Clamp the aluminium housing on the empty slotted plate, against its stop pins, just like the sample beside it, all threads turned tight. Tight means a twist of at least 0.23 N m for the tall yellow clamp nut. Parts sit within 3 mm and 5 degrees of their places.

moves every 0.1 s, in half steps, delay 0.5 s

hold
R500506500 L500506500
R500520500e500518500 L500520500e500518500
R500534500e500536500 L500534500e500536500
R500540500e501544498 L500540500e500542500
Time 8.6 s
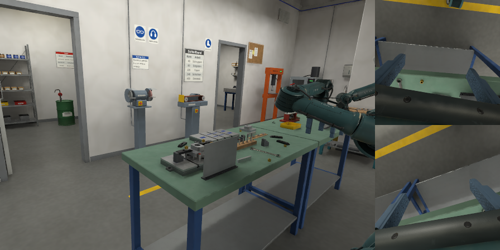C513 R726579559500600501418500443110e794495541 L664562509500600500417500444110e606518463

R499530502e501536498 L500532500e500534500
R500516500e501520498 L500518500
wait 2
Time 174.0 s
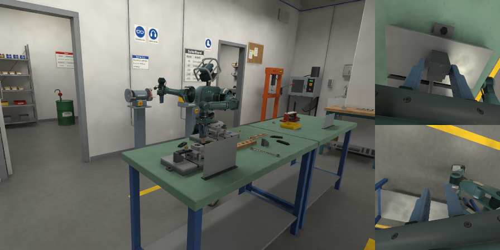C513 R440571794500600500533500594026e435543864 L539610649500600500434500575044e600554691

L575478495500446500500
L589500492500436500500
L592510491502434501500e575502513
Re500500500 L594514492502434501500e574500518
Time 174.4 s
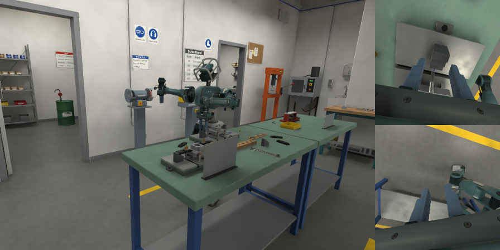C513 R440571794500600500533500594026e435543864 L540598649501600499431501572044e601550691

L594514492500434500500
L595514493501434498500
L594512492500434500500
L594514492500432500500
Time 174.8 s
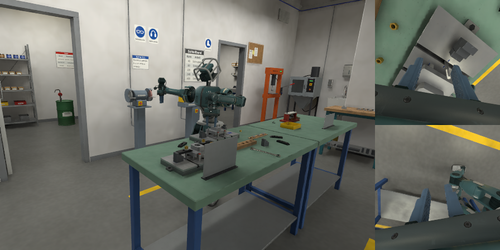C513 R440570794500600500533500594026e435543864 L556594648500600499408501540052e613548692

L594514492500432500500
L594514492502434501500
L595514493502434501500
L594514492500434500500
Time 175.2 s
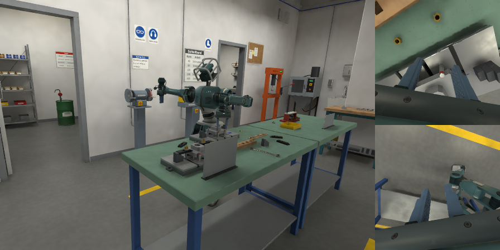C513 R440570794500600500533500594026e435543864 L576597646501600499400501492052e629549696

L594514492500432500500
L594514492500434500500
L594514492501434498500
L594512492501434498500
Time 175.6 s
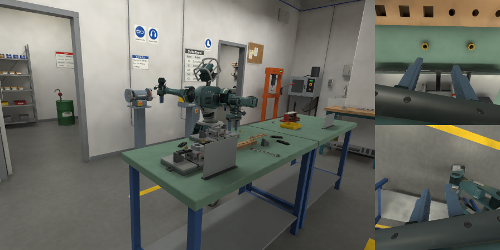C513 R440570794500600500533500594026e435543864 L594599644500600500413500451052e641550702

L594512492500434500500
L594514492500434500500
L594514492500434500500
L591514493500434500500
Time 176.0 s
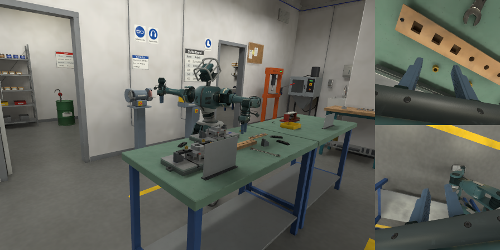C513 R440570794500600500533500594026e435543864 L616603642500600500452500412052e649551708

L588514493500438500500
L570510496500450500500
L548506496498466499500
L524504497499482497500
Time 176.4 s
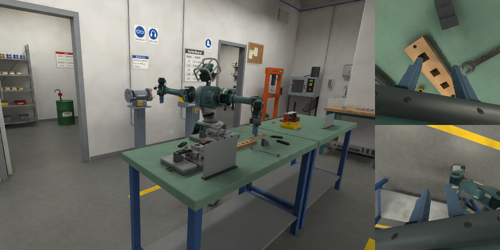C513 R440570794500600500533500594026e435543864 L636605640501600500499500400052e654551712

L508502498
L500500500500500500500
hold
L499504502
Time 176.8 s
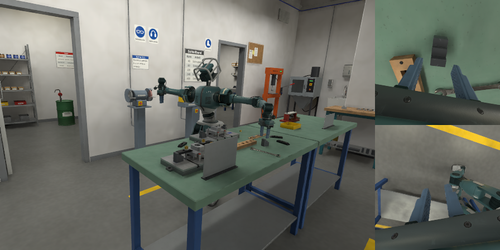C513 R440570794500600500533500594026e435543864 L653608638500600500540500408052e655551713

L497522505501500503500
L496540509
L499552509
L499552504
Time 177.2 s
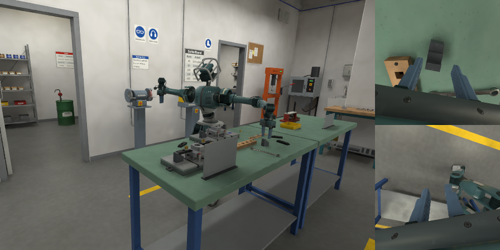C513 R440571794500600500533500594026e435543864 L655608638501600500544500410052e655551713

L500532500
hold
hold
L500500500500500500460
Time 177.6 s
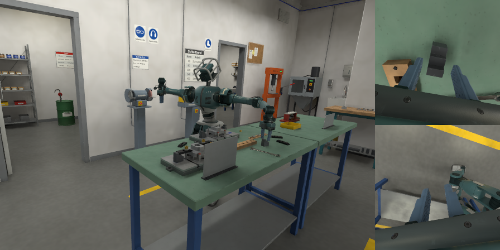C513 R440571794500600500533500594026e435543864 L655612639500600500545500410052e656552714

L500500500500500500460
L500500500500500500460
L500500500500500500461
hold
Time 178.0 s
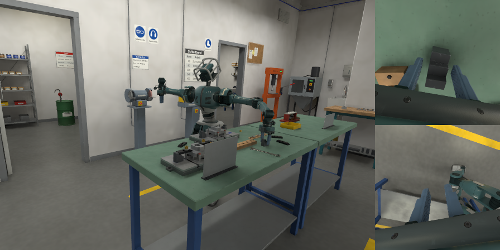C513 R440570794500600500533500594026e435543864 L655619640500600500544500410052e656553714

hold
hold
hold
L497474501502502501500
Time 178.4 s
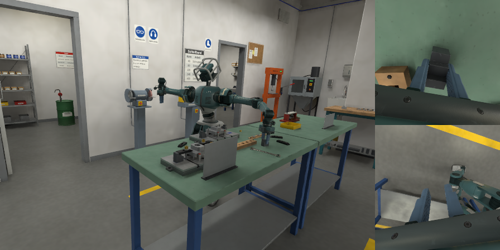C513 R440570794500600500533500594026e435543864 L655619640500600500544500410030e656553714

L494450506502508501500
L479440517499528502500
L466448533497550501500
L453466543498570499500
L445482547498580499500
L440492551500584500500
